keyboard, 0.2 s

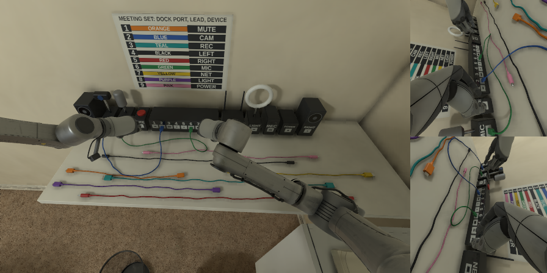R 34 532 501, 26 77 58, -89 -3 45, 7, tips 16 34 134, 17 67 136, 7 47 80, -11 43 71. L -298 530 516, -21 78 59, -92 4 -38, 10, tips 15 -32 134, 16 -69 135, 7 -47 80, -11 -43 71. Base. Head 0 47. Camera 632, 0 73 68, 100 0 0

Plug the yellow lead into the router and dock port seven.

R> d43 s9 e5 L> d32 s9 q5
